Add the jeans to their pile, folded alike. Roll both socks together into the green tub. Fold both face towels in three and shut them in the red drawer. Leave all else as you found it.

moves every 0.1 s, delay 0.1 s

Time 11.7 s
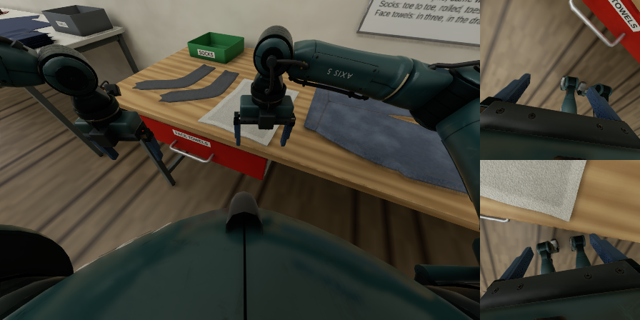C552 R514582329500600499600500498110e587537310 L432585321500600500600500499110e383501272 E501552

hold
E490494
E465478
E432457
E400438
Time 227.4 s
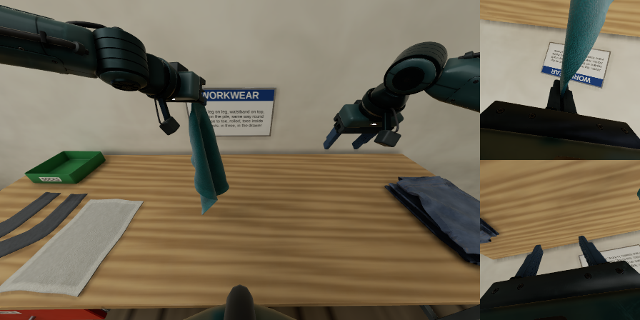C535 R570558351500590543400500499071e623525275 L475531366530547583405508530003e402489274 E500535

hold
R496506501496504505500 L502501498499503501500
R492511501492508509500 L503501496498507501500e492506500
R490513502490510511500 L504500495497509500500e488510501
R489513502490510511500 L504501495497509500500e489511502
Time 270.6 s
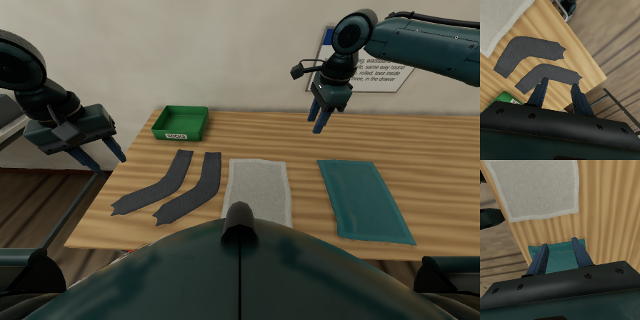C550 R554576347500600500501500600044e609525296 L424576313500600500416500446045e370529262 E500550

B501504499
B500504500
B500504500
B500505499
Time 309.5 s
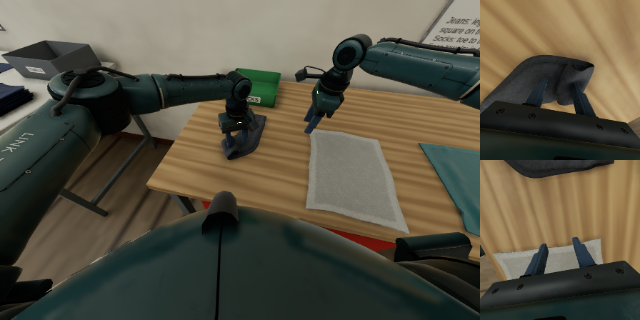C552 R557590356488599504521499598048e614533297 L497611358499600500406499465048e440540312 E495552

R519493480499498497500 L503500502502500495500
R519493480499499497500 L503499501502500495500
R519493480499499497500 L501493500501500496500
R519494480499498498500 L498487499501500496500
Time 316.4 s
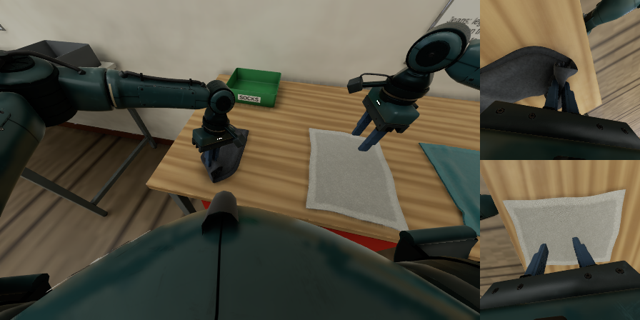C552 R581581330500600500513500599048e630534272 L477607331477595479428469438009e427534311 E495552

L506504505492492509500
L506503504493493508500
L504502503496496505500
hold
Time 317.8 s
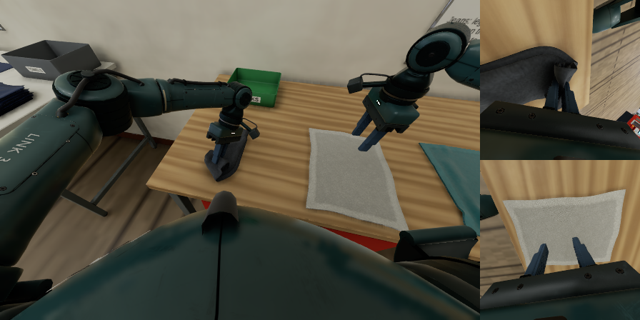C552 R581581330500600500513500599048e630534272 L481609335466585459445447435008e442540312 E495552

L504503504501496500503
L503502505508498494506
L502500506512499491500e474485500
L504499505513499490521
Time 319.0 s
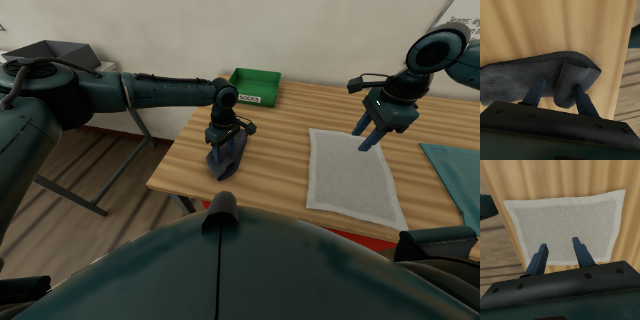C552 R581581330500600500513500599048e630534272 L487610343495600493442491419056e427536311 E495552

L504500507509499493500
L503498506508498494500
L500485502508498494500e485489495
L496472495508499495500e478479491
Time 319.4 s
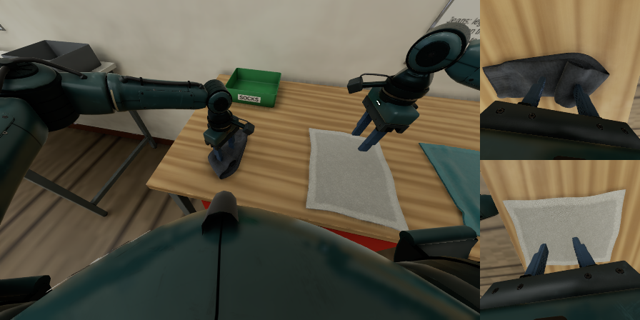C552 R581581330500600500513500599048e630534272 L488609345504600506443507418056e422535309 E495552

L488472484508500495500
L484481476507500495500
L488491482504500497500
hold
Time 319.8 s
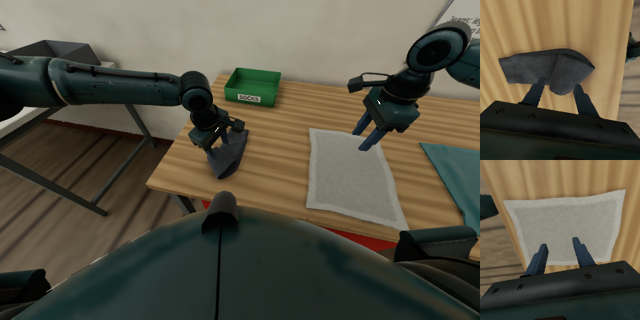C552 R581581330500600500513500599048e630534272 L483598338512598517445521419056e410528304 E495552

hold
hold
hold
hold
L500500500
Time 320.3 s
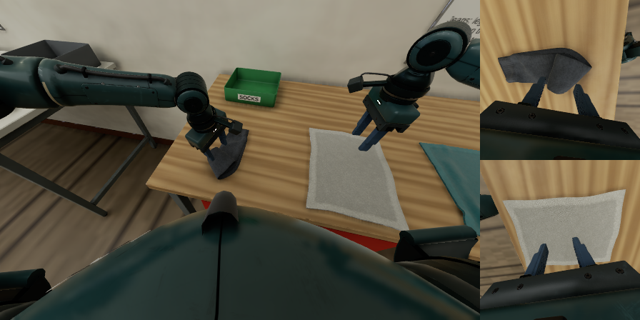C552 R581581330500600500513500599048e630534272 L483598338512598517445521419056e408527303 E495552

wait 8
L498508497500507500504
L496516494499514500509
L495521492499516500500
L496520493499515501500
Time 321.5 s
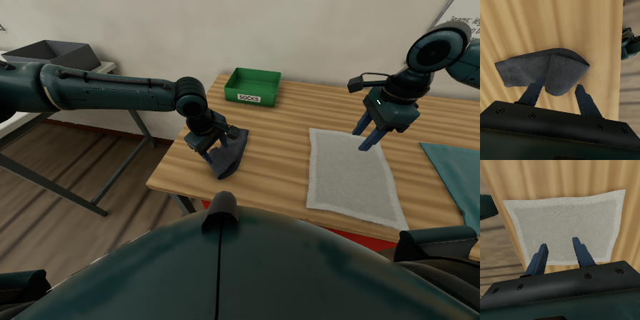C552 R581581330500600500513500599048e630534272 L482601336513598515437520425065e407529303 E495552

L498519495499510501500
L499518498500504500500
L499518499
L500516500500500500489e503505502
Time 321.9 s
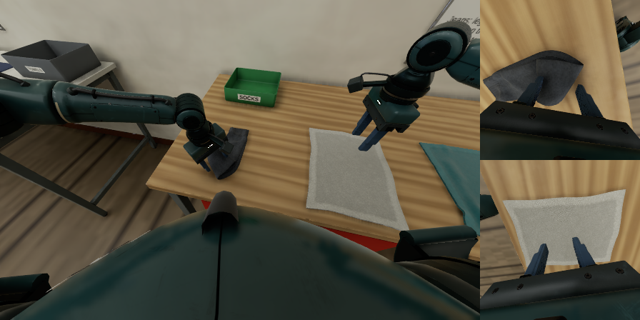C552 R581581330500600500513500599048e630534272 L481610334514598512426519435065e406534303 E495552

L502510502501500499500
L503504503502500498485
L503502503502499497500
L503502503502499497490
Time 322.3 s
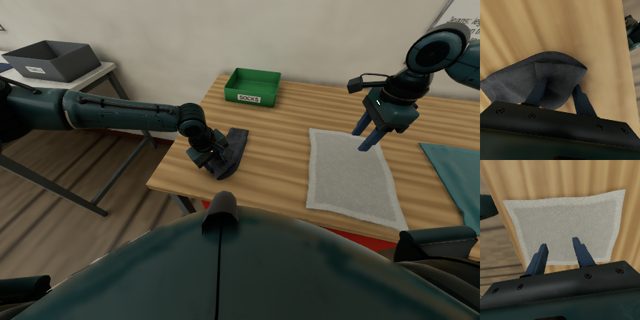C552 R581581330500600500513500599048e629534272 L482614335516598514426522436045e406536303 E495552

L504502503502500497500
L504502503502500498490
L504502504504500496490
L504503504505500494490
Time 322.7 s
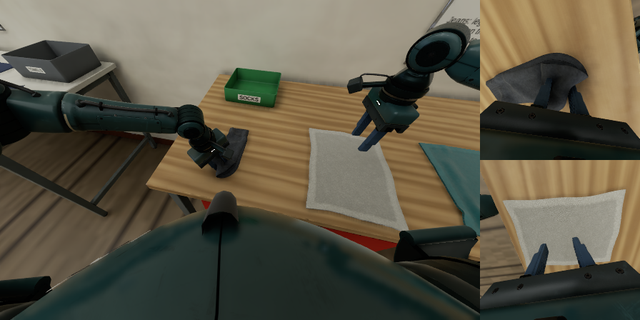C552 R581581330500600500513500599048e630534272 L484614337521596519428529437027e405537303 E495552

L504503504506500493490
L504503503505500494490
L502502502503500496491
L501503501501500499493
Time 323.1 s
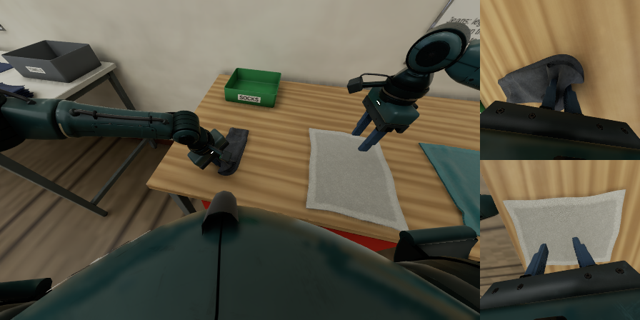C552 R581581330500600500513500599048e630534272 L485614339530592526431539440014e402539301 E495552

L501503500500499500494
L500503500499499500494
L500503500499500500494
L500503500500500500494
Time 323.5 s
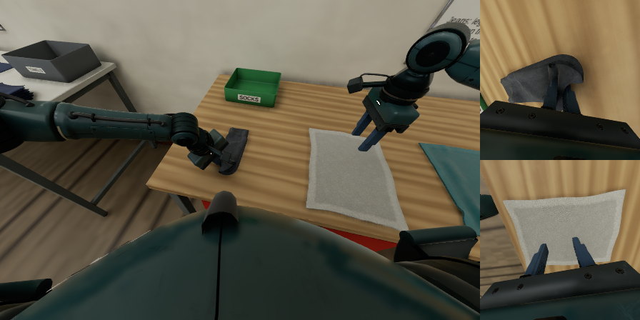C552 R581581330500600500513500599048e630534272 L486614339531591527432541440011e402540301 E495552

hold
hold
hold
hold
L499498497497500503500
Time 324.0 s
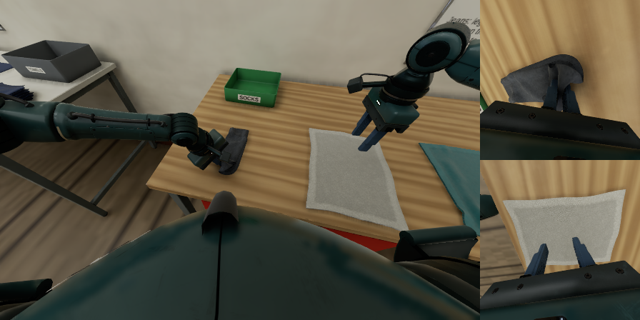C552 R581581330500600500513500599048e630534272 L486614339531591528432542440011e401540300 E495552

L498495492495500505500
L495495480495499506500
L491496468496498505500
L488497464496498504500e491490494
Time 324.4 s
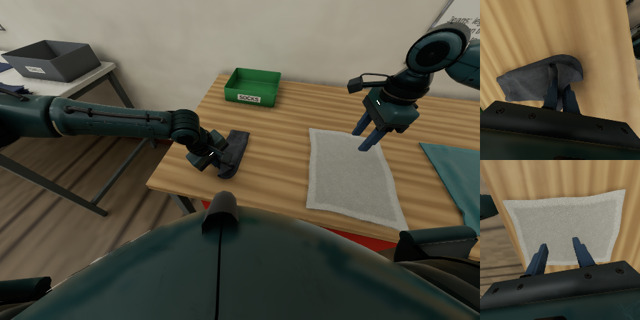C552 R581581330500600500513500599048e629534272 L484612333525594523430534437011e402537301 E495552

L489498465495498505500e494492496
L493495475493496507500e504491502
L496492487491494509500
L500490498490493509500
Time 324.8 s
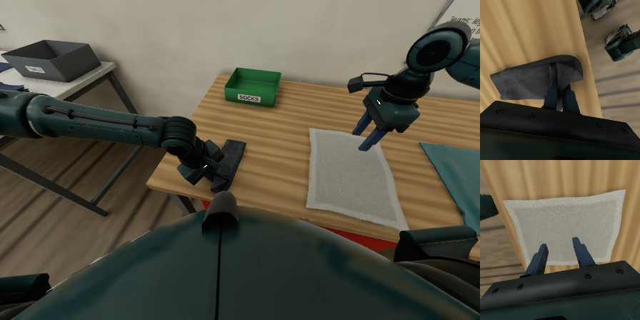C552 R581581330500600500513500599048e630534272 L480610320516597516431523431011e400534300 E495552

L502491503490492509500
L503491505491491508500
L503492505491492508500
L503494505491492507500
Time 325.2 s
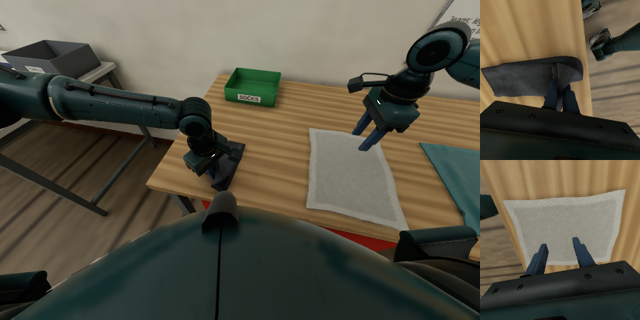C552 R581581330500600500513500599048e630534272 L481606321503600503438504421011e408530304 E495552

L503497506491492506500
L503498506491492506500
L503499506490492506500
L503499507491492506500
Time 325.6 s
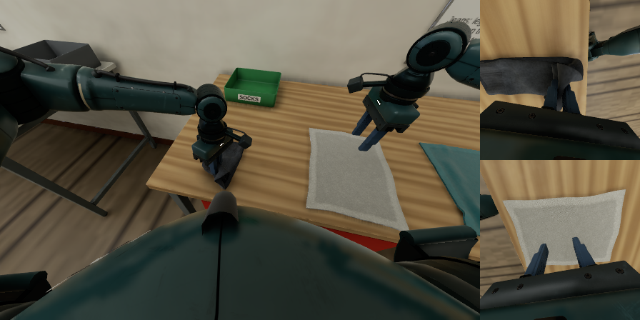C552 R581581330500600500513500599048e630534272 L482604324494599489448487416011e416530307 E495552

L503499507491492506500
L503500506490493506500
L502503506489493505500
L502505507488493505500
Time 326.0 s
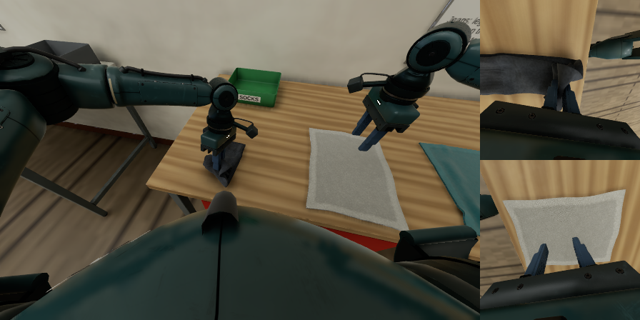C552 R581581330500600500513500599048e629534272 L484604327487595472461469414011e426533310 E495552

L502504507488493505500
L502504506489493505500
L502504506490493504500
L501503504493496503500
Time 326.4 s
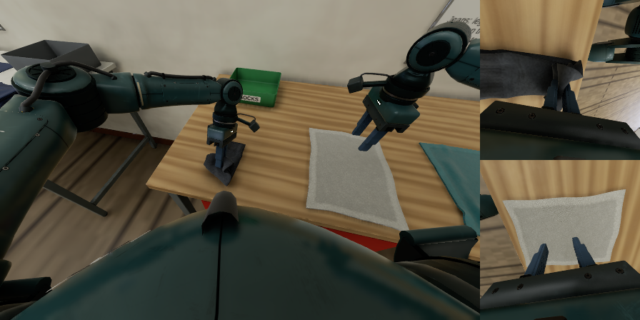C552 R581581330500600500513500599048e630534272 L484606329485589456471454416011e432537312 E495552

hold
L500500500
hold
L500500500500499500500
hold
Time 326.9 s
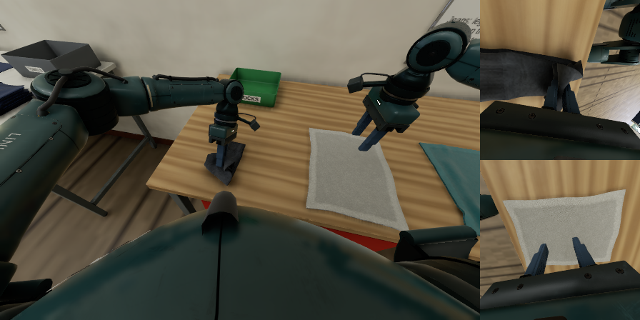C552 R581581330500600500513500599048e630534272 L485606330485587453473450418011e436540312 E495552

hold
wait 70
L500500500499500500500
L501502502496500501500
L501504503493499503500
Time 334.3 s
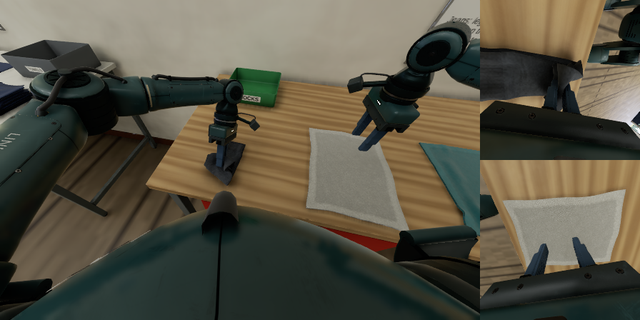C552 R581581330500600500513500599048e630534272 L485606330485587452474450418011e436540312 E495552

L502505504491499503500
L501505504492499502510
L501503505501499500500e505497500
L501502505510499498506
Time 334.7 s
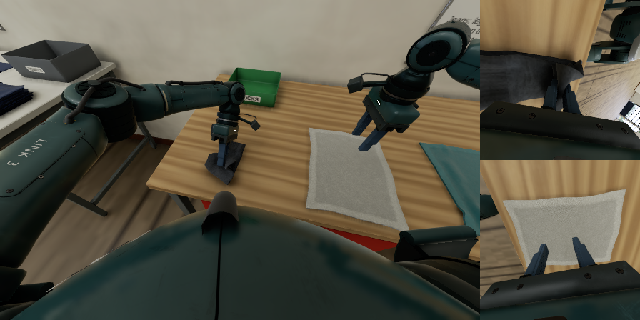C552 R581581330500600500513500599048e630533272 L485609332483580442477440423021e443544312 E495552

L502500506515500496500
L502500506515500495512
L502499506515500495500
L502499507515500495512
